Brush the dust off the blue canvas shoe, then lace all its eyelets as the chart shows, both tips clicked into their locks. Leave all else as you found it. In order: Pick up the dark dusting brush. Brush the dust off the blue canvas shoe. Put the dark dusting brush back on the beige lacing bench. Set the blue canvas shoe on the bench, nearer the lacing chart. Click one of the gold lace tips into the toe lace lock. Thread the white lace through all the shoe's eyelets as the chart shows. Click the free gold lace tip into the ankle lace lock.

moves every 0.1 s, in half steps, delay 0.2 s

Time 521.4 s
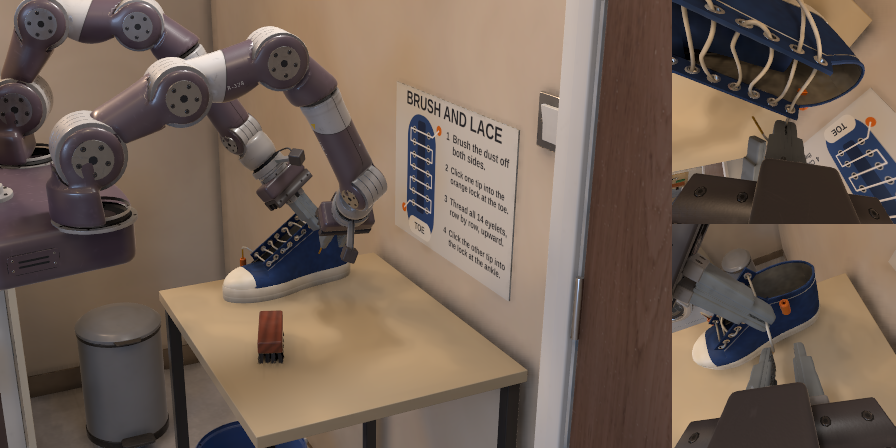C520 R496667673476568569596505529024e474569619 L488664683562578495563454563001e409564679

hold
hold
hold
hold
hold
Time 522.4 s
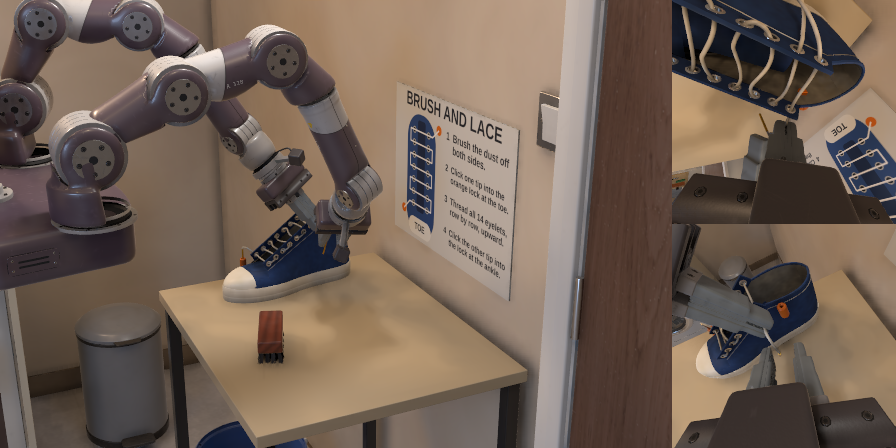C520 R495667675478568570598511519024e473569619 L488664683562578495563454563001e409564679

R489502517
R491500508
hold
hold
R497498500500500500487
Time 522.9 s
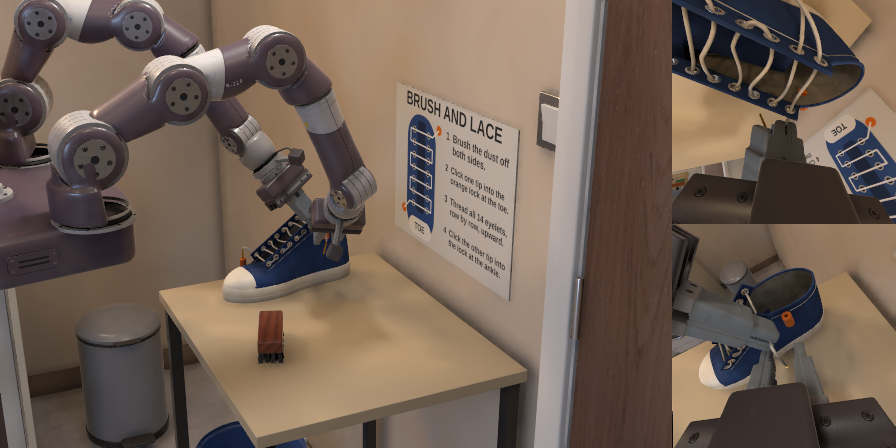C520 R492668678478567571597512519024e472569622 L488664683562578495563454563001e409564679

hold
hold
hold
R497498500499500499489
hold
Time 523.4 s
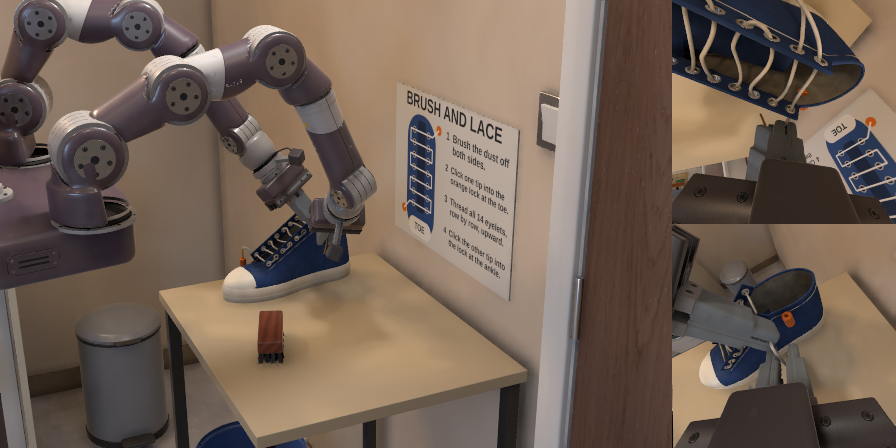C520 R492668678478567571597512519011e472569622 L488664683562578495563454563001e409564679

hold
hold
L497498500500500500513
hold
hold
hold
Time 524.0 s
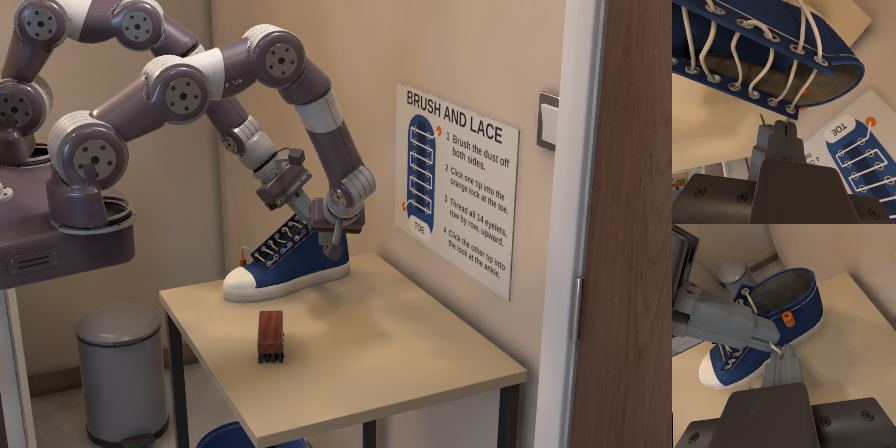C520 R492668678478568570598512518002e472569622 L488664683562578495563454563006e409564679

R504492490496500496500 L492494500
R516478470483500489500 L484482501
R522468459472500483500 L475478503500500500512
R522464453469500480500 L466482503497500500500
R522452445470504481500 L459490504496500499500
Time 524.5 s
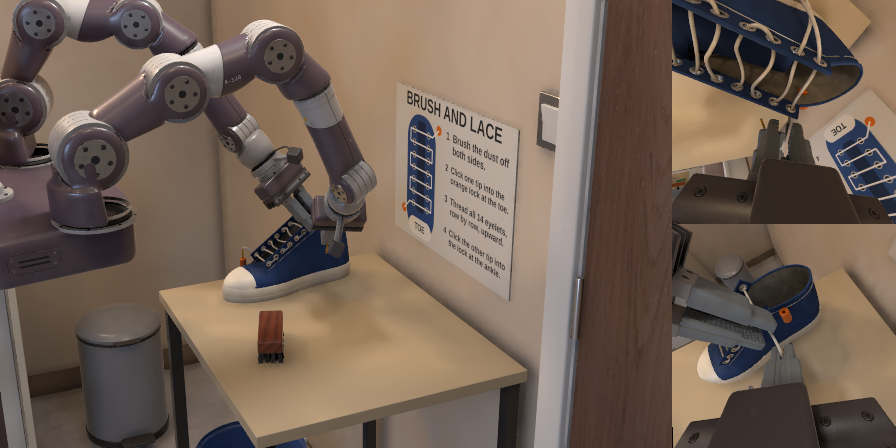C520 R494666675481572567598509518002e471565621 L487662683562578495563454563014e408562679

R523434429472512483500 L452500505496502499500
R523422415475516483500 L445506507493502499500
R520416410477516483500 L445506507493502499500
R519416411477518483500 L445508507493500499500
R519416411477518483500 L445508507493500499500
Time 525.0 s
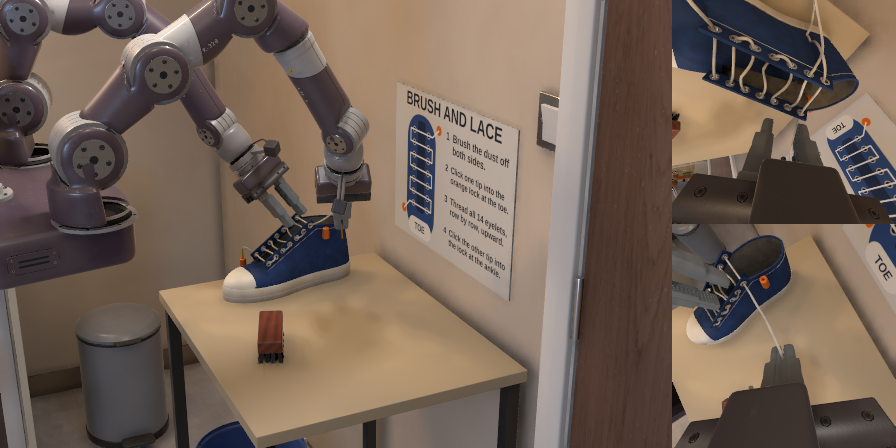C520 R501651658499588547600496509002e461546614 L476660684563577492563456564026e400559681

R520416412478518480500 L458506505494502500500
R520416412479520479500 L480502503
R520416412480520480500
R520418410480520480500
R522416408482518479500
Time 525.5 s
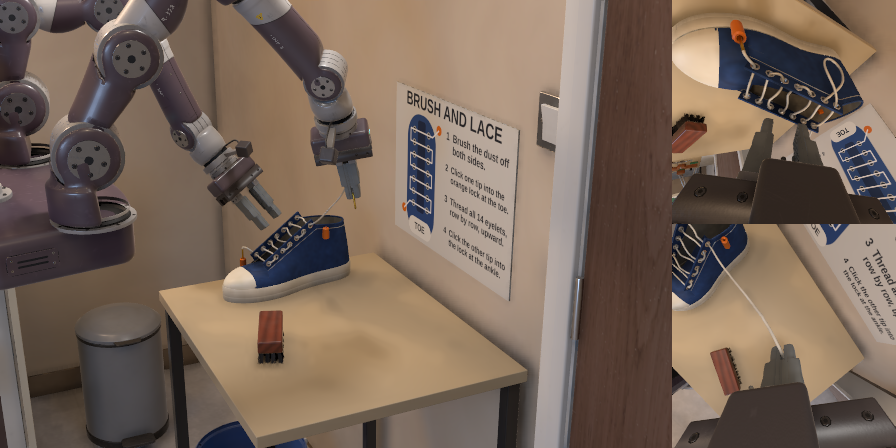C520 R507629634522593529598479494002e443529603 L465662686563576487563459566026e395558683

R520416410483518477500
R510446453487512484500
R493504530497498500500
R481544586504486513500 L499500501
R478558603508482514500
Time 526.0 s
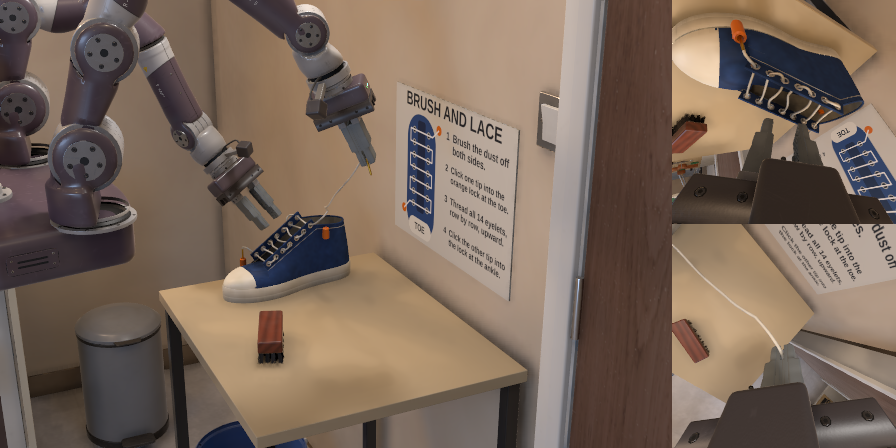C520 R512609613541590511591461484002e429522596 L465662686563576487563459566026e395558683

R477556604511482514500
R472556603513480516500
R471556602514480514500
R472556603513480513500
R475556603513482513500
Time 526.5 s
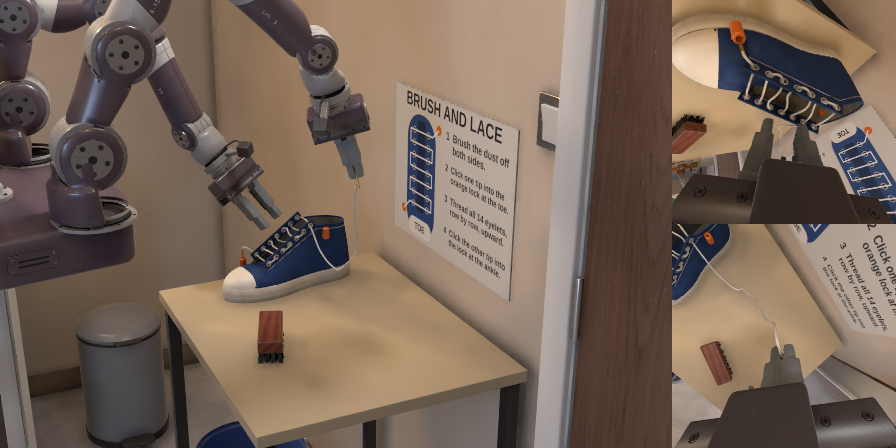C520 R506624639527594521596473496002e439527606 L465662686563577487563459566026e395558683

R475556603515482513500
R475556603517482511500
R475556603517482511500
R475556603517482511500
R475556600518482510500
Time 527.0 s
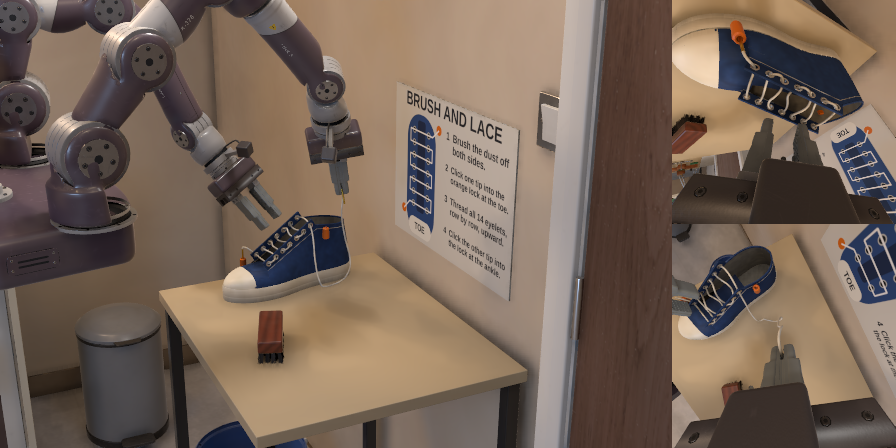C520 R500640667511593535598485511002e450539620 L465662686563576487563459566026e395558683

R475550583523486511500
R480538554528492514500
R484528532531498517500
R486526525532500519500
R490520518527502513500
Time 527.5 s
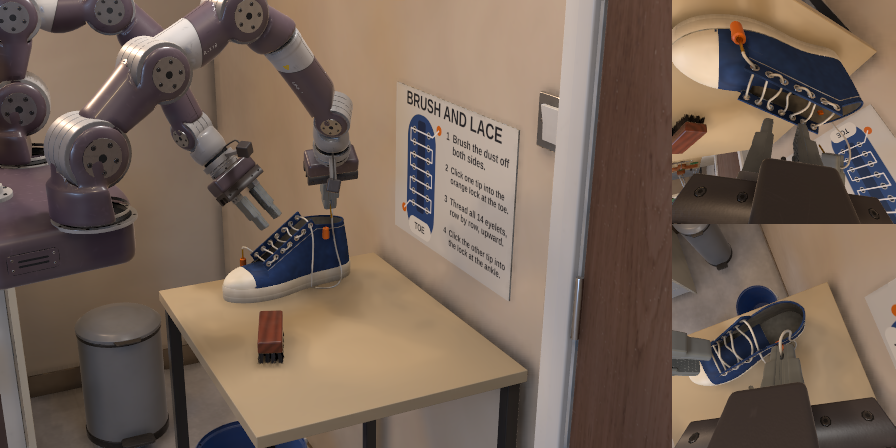C520 R494654690494586551597494522002e458555631 L465662686563576487563459566026e395558683

R497508508514502506500
R499500501
hold
hold
hold
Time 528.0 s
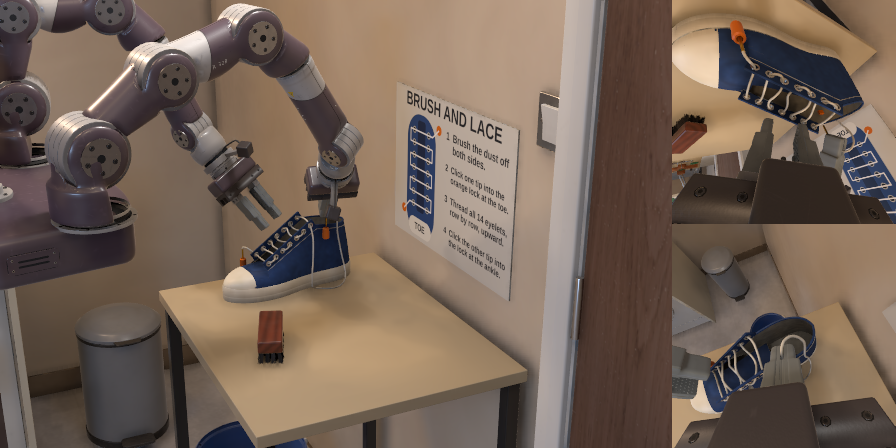C520 R492659694486575565598499521002e463562631 L465662686563576487563459566026e395558683

hold
R499500501
R497504500499500499500
R497508500
R497508500
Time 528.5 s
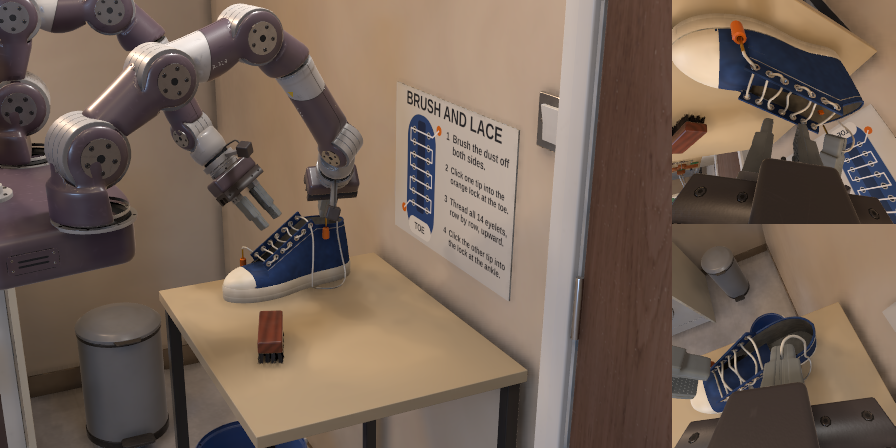C520 R492659694486575565598499521002e463562631 L465662686563576487563459566026e395558683

R497508500
R497512500
R499512499
R499510499
R497516500
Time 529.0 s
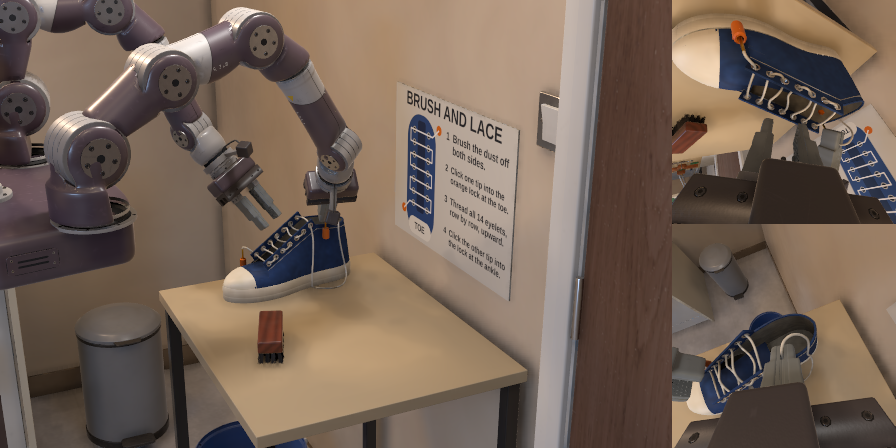C520 R492661694487576564598499521002e463564632 L465662686563576487563459566026e395558683

R497518500
R497518500
hold
R497510500
R497504500
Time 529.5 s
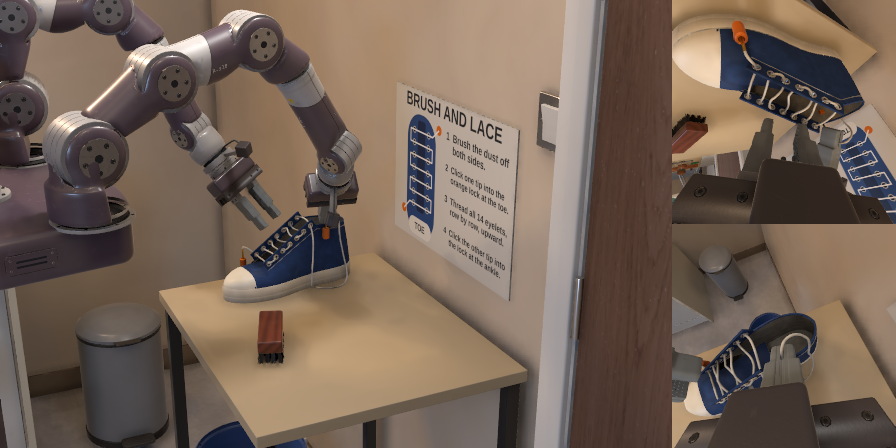C520 R492662694487575565598498521002e464565632 L465662686563576487563459566026e395558683

R497498500
R497492500
hold
hold
hold
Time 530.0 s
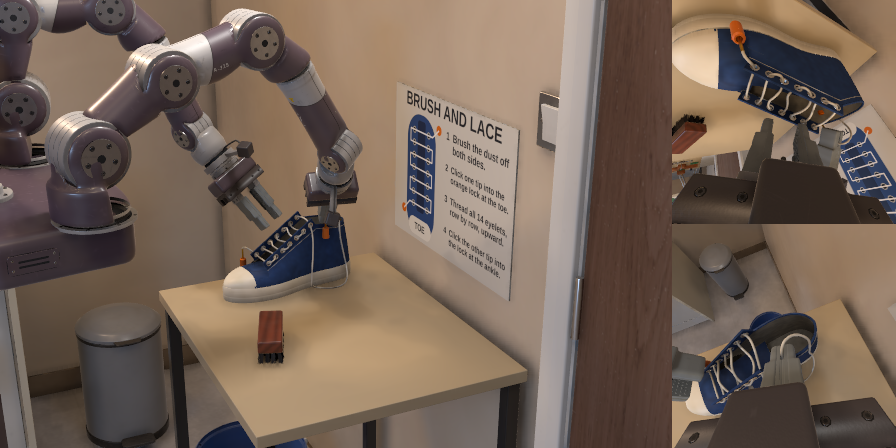C520 R492662694487576564598499521002e463564632 L465662686563576487563459566026e395558683

hold
R499498499 L477482520515516513534
R499500499500500500510 L454464542530532524500
L449458551532538530500
R499498499 L450460549531540531500
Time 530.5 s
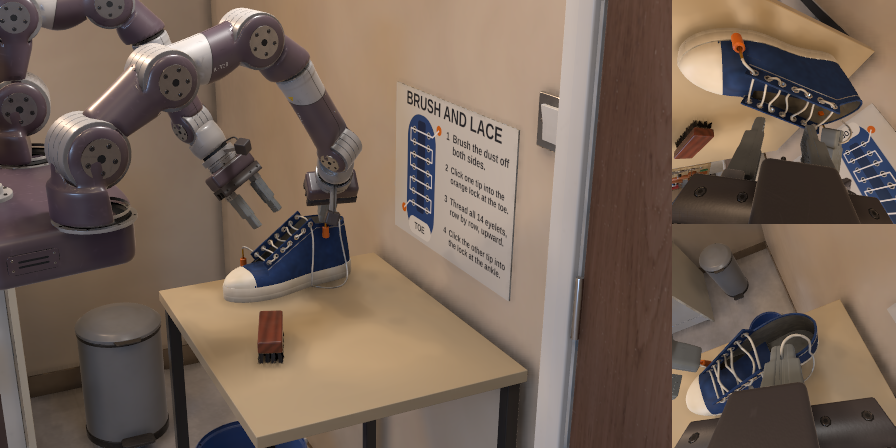C520 R492662694487576564598499521003e463564632 L462660689557581488571458557058e395555684

R500490492 L453464546527540530500
R502480484 L457468542522538528500
R503472477 L456468541521540530500
R503466472 L449464545520544534500
R495462458490504501540 L443462553518546535500
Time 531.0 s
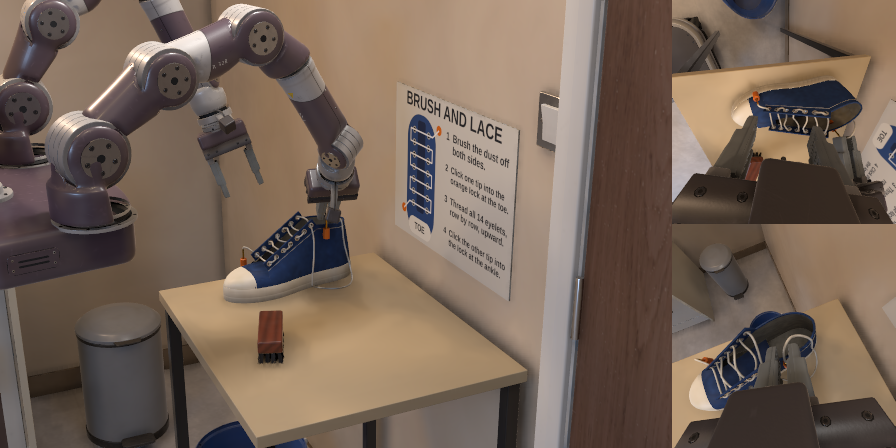C520 R493659692487576564598499521012e463562630 L450649701531595493594471517060e398536690

R482462436473512504540 L443458556517546537500
R471462419460520505540 L454464545514538531500
R465462411452524505512 L476480524507520518500
R462464408449526502500
R461464406448528501500
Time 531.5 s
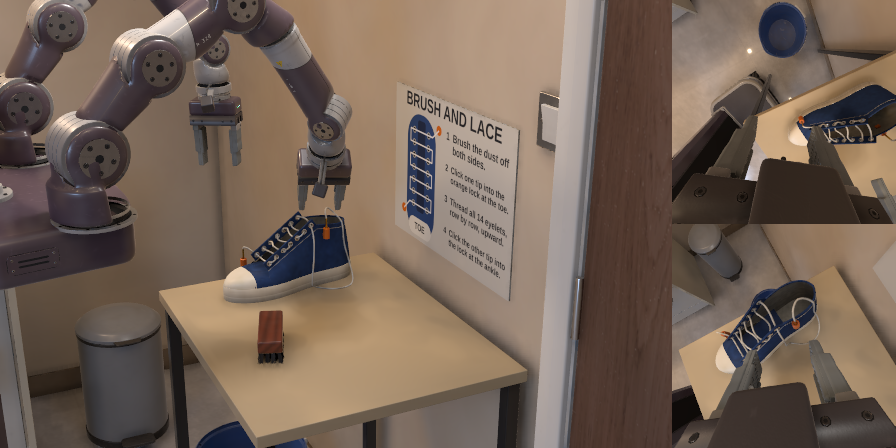C520 R489649676491587549599505510060e457548624 L437640713501600500597499477060e394532691

R461464406448530498500
R461464406449530497500
R469470423459526495500
R483484460476514496500
hold
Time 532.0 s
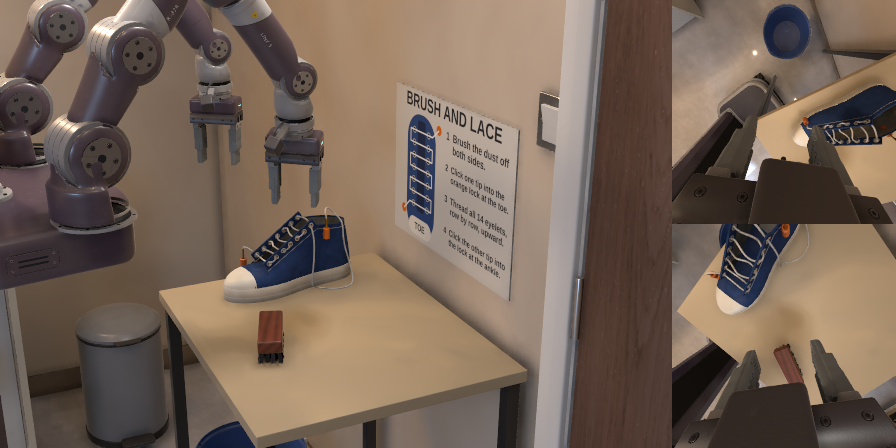C520 R479640651499600508598502480060e441533619 L437640713500600500597500477060e394532691

hold
hold
R499498499
L496498499
L497498497
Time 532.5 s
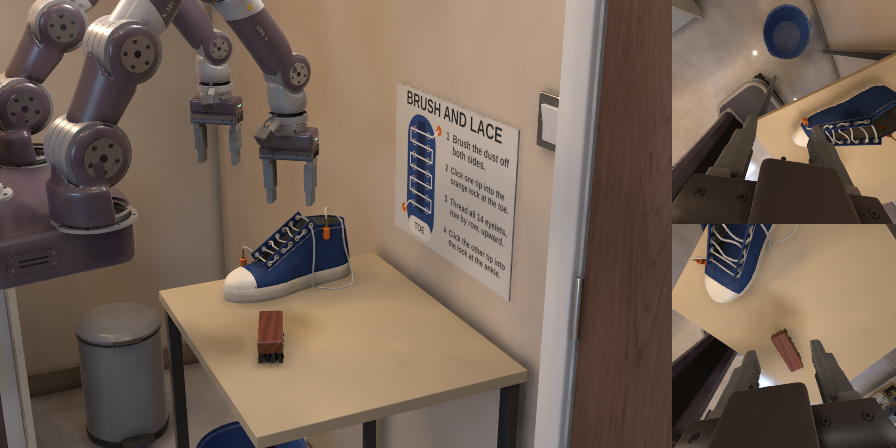C520 R478639649501600501597499476060e439531618 L437640713500600500597500477060e394532691

R500498497 L497500497
hold
L499498499
hold
R496498499
hold
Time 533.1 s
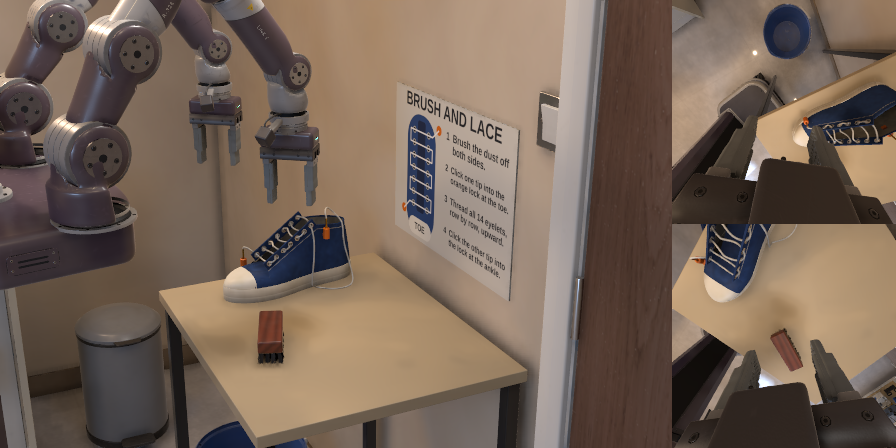C520 R478639648501600501597499476060e439531618 L437640713500600500597500477060e394532691

hold
hold
hold
hold
hold
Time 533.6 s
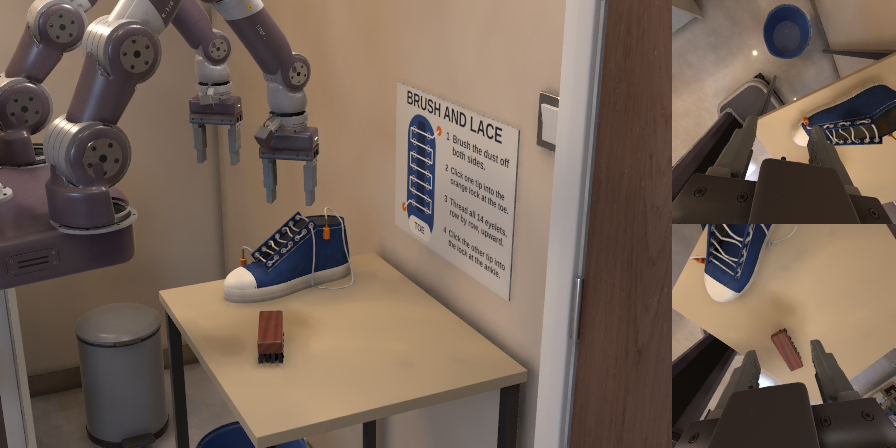C520 R478639648501600501597499476060e439531618 L437640713500600500597500477060e394532691

hold
hold
hold
hold
hold
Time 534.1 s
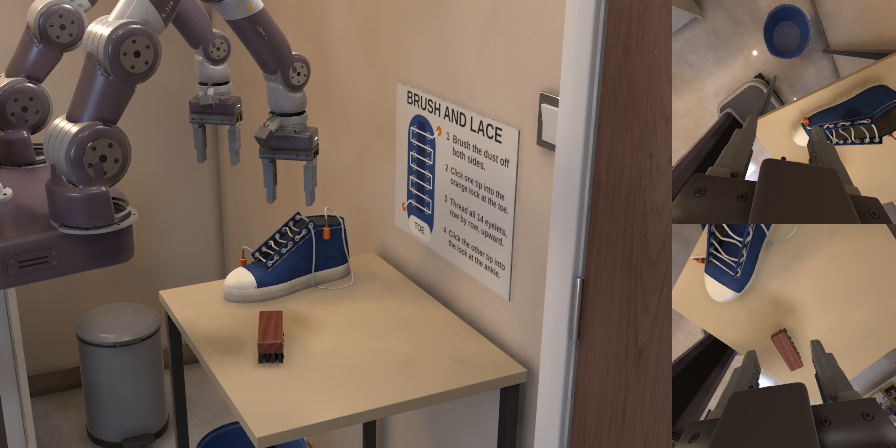C520 R478639648501600501597499476060e439531618 L437640713500600500597500477060e394532691

done
